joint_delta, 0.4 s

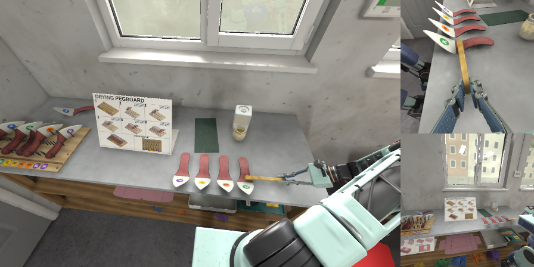R joints 56 68 6 85 30 69 10, 384 -211 30, 10 76 -64, 98 3 18, 13. Torso joints 408. Base. Head 6 49. Camera -2 142 762, 66 7 -75, 10 -99 0

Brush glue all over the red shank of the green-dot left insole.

R487472513572517449492496 B500500500 E499500
